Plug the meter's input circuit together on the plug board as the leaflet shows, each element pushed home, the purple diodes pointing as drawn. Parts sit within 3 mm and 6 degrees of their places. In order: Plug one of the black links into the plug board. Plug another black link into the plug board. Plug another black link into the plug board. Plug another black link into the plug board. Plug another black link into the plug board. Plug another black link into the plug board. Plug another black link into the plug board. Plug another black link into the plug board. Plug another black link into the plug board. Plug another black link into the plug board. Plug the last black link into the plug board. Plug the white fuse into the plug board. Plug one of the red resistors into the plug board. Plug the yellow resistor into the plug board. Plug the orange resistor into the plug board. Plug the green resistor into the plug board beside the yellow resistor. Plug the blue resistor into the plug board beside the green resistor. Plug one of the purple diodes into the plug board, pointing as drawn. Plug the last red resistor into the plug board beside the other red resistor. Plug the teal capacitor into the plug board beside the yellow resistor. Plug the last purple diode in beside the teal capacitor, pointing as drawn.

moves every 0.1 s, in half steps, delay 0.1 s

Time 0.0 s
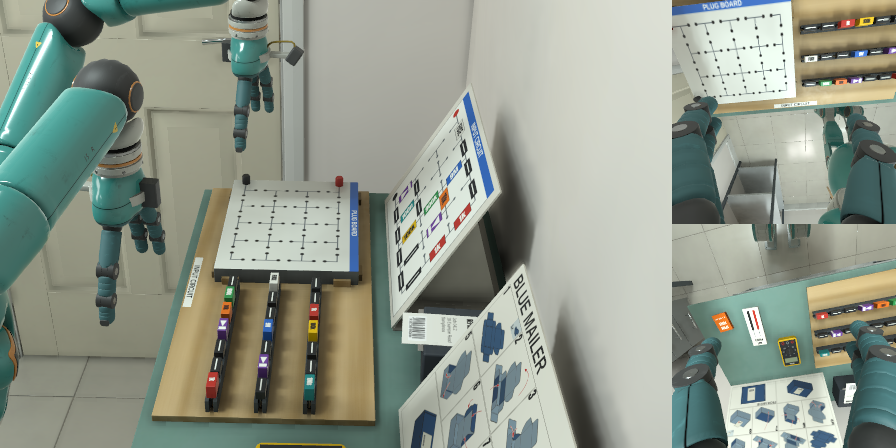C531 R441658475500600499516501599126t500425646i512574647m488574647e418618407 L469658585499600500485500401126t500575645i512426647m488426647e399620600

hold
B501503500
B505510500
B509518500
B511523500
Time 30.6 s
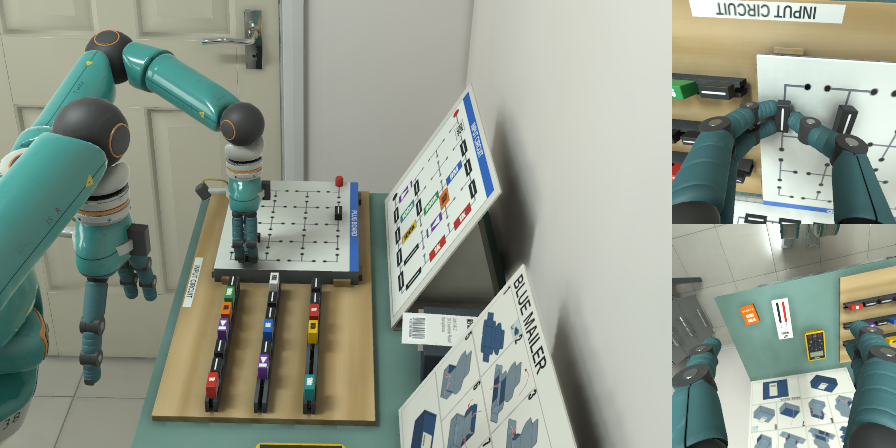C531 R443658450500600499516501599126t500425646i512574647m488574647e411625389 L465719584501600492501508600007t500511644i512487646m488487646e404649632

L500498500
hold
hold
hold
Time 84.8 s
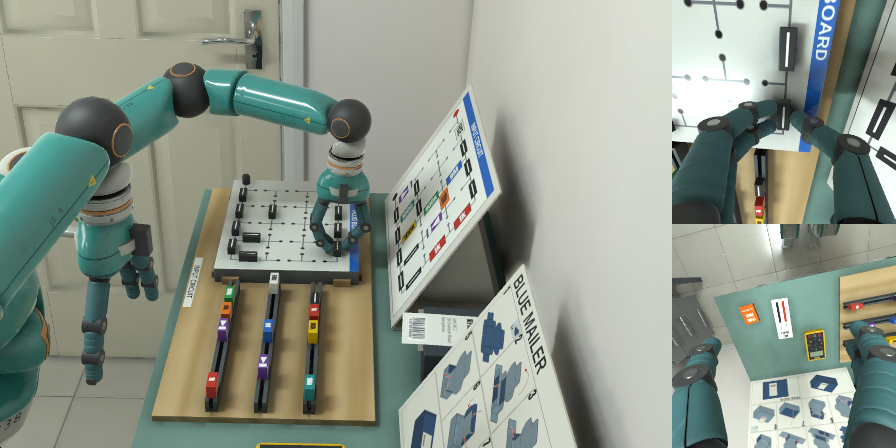C531 R443658450500600499516501599126t500425646i512574647m488574647e411626389 L504717591493600500600507499013t500515645i512485646m488485647e438658618

L492478471499500498500t500516501i500486500m500485500
L487492449499500496500
L481498430i500494500
L478500415501500497500e513490487
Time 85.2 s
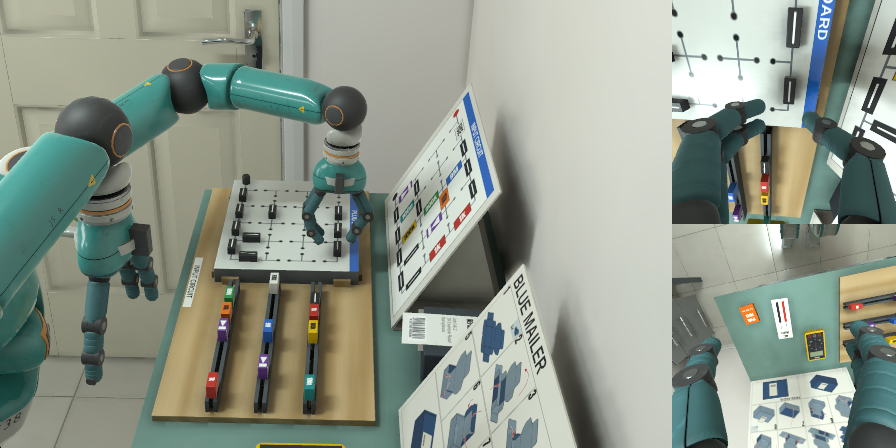C531 R443658450500600499516501599126t500425646i512574647m488574647e411625389 L502711583495600500600505499042t500530645i512471646m488470646e438656617

L477500409499500496500
L478504411
L479514420499500498500
L485518435499500496500
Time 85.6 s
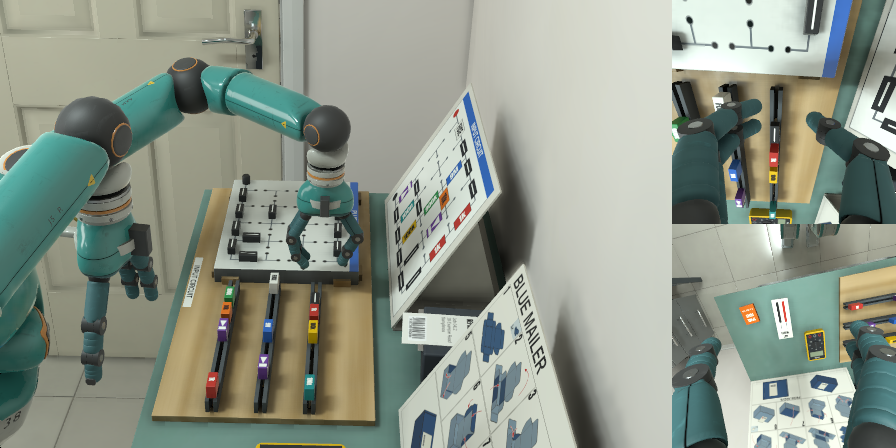C531 R443658450500600499516501599126t500425646i512574647m488574647e411625389 L497712563498600500600502499045t500532645i512470646m488469646e443655612

L488522455
L493516476
hold
hold
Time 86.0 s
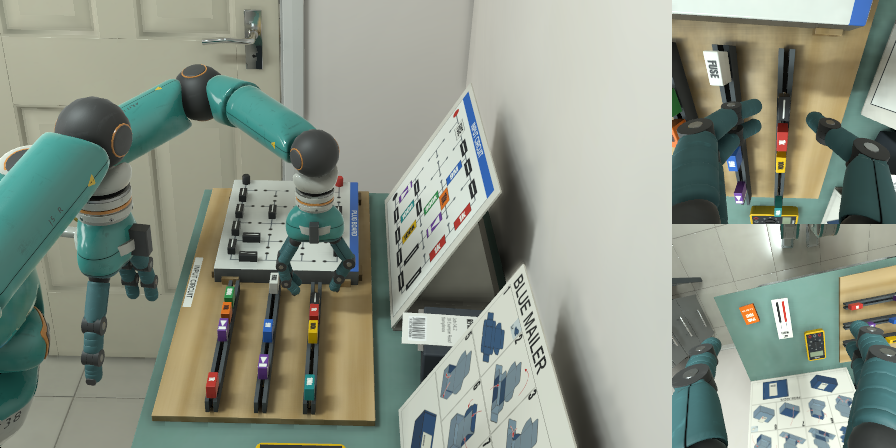C531 R443658450500600499516501599126t500425646i512574647m488574647e411625389 L495715555500600500600500499045t500532645i512470646m488469646e445657611

hold
L500516500t500492500i500508500m500508500
L500530500t500488500i500511500m500512500
L500528500t500488500i500511500m500512500
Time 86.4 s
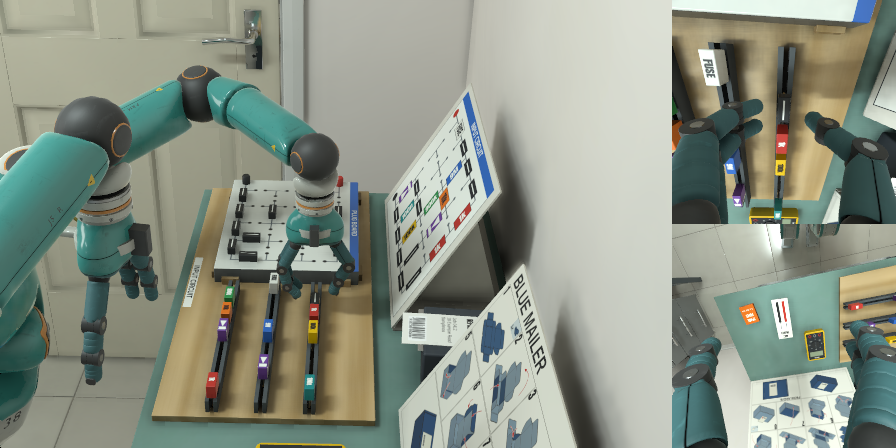C531 R443658450500600499516501599126t500425646i512574647m488574647e411625389 L495718555500600500600500499038t500528645i512473646m488472646e445657611

L500518500t500488500i500511500m500512500
L500510500
Lt500491497i500506498m500506498
Lt500497500i500502500m500503500
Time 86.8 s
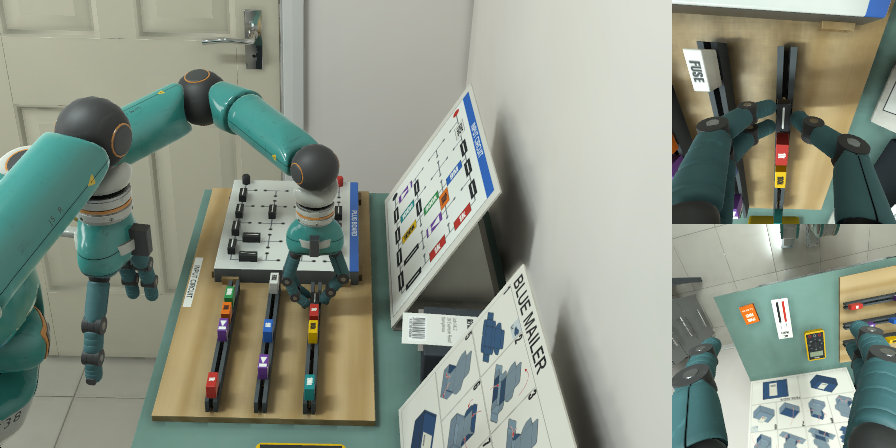C531 R443658450500600499516501599126t500425646i512574647m488574647e411625389 L495721555500600500600500499012t500514645i512485646m488485646e445659611

L500498500t500494498i500504499m500505499
L500488500t500482492i500514495m500515495
L500472500t500471483i500524489m500524489
L500452500t500472482i500524488m500523488
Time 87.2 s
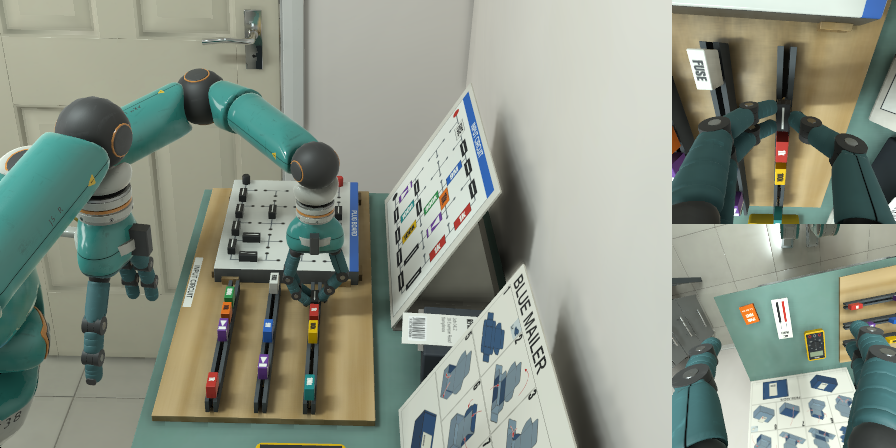C531 R443658450500600499516501599126t500425646i512574647m488574647e411625389 L495718555500600500600500499008t500512645i512486646m488487646e445658611

L499440503t500473484i500522489m500523489
L496446515t500476486i500521490m500522490
L491460533499500503500t500476487m500521490
L485478556
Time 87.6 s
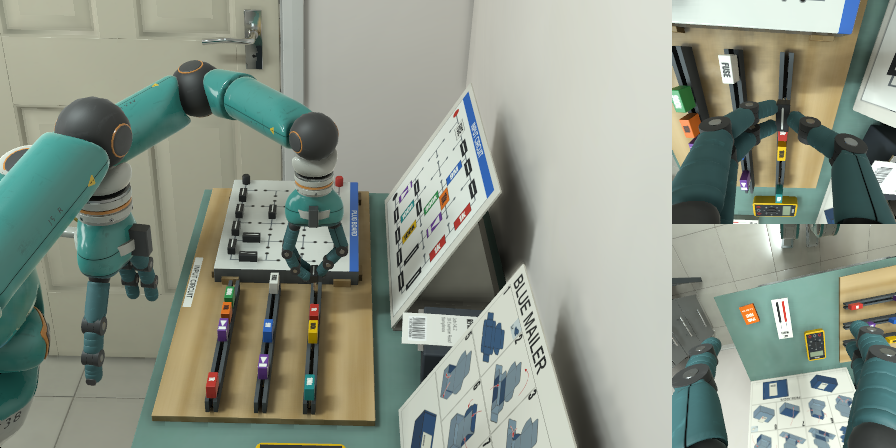C531 R443658450500600499516501599126t500425646i512574647m488574647e411625389 L494707558499600500600501499007t500511644i512486646m488487646e443654612

L483494577
L477500591501500502500t500477488i500521491
L476500596i500520491
L476500599499500503500m500520491
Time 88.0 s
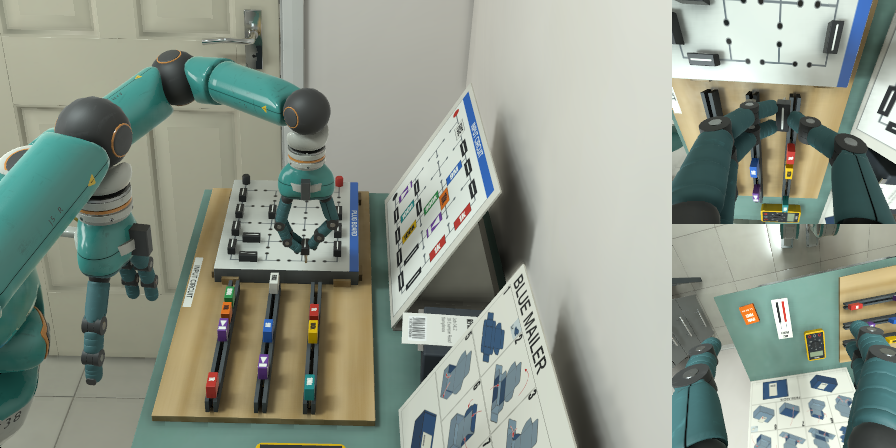C531 R443658450500600499516501599126t500425646i512574647m488574647e411625389 L490706575498600500600502499008t500511644i512487646m488487646e434653620

L474500600501500504500t500478488
L474500600
L474500600
L475500597501500502500
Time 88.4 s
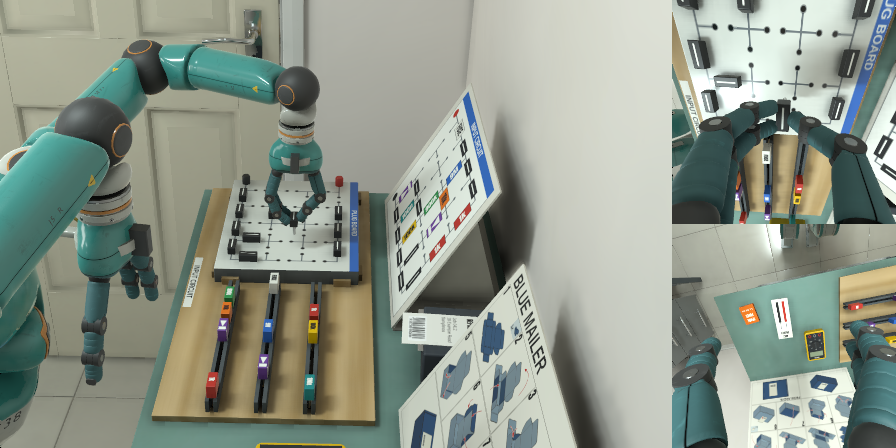C531 R443658450500600499516501599126t500425646i512574647m488574647e411625389 L484706597496600500600504499008t500512644i512487646m488487646e420652627

L476500599
L476500599501500502500
L476500599501500502500
L477502593501500502500e470502509
